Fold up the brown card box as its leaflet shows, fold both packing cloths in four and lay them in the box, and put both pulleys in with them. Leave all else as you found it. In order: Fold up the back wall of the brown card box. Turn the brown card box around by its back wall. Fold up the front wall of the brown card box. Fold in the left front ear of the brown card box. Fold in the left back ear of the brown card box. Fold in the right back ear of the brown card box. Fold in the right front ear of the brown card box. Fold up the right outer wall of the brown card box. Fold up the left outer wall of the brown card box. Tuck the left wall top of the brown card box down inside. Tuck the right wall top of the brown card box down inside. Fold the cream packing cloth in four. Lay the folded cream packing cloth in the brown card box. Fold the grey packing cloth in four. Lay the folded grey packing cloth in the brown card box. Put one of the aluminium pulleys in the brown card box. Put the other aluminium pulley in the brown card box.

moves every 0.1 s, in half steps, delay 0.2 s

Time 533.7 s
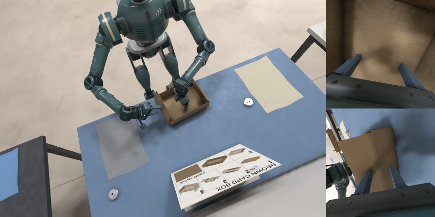C564 R471726361571562534444578473045e377695393 L503747379501600500544500410099e542697441

R521516507491500519500
R515514506491500521500
R511514505491500521500
R510514503491500521500
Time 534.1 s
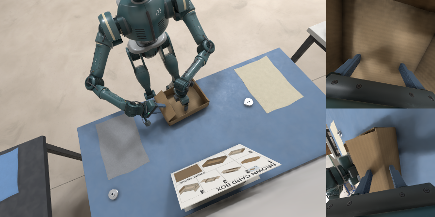C564 R474728363562573530435569468045e380693390 L503747379501600500544500410099e542696441

R506512501494500515500
hold
hold
R502508500497500506500
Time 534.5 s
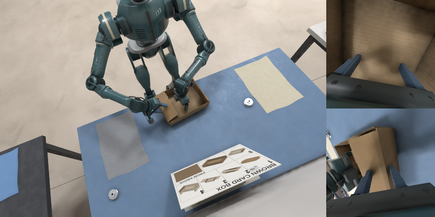C564 R475729363554580526428560465045e382691389 L503747379501600500544500410099e542696441

R504510499494500515500
R504512499492500517500
R504512499492500517500
R504514499493500519500
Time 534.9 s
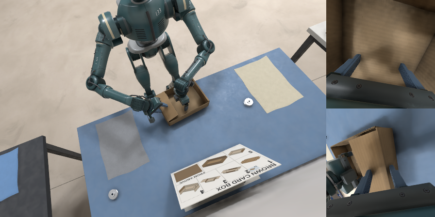C564 R476730363548585523424553463045e384689388 L503747379501600500544500410099e542696441

R504514499493500519500
R502514500492500517500
R502514500492500517500
R502516500492500517500
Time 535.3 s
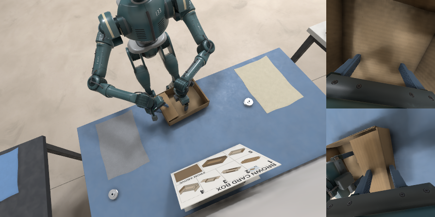C564 R476731364537591518418541460045e388687386 L503747379501600500544500410099e542696441

R502516500492500517500
R502518500492500517500
R502518500493500519500
R502520500493500519500
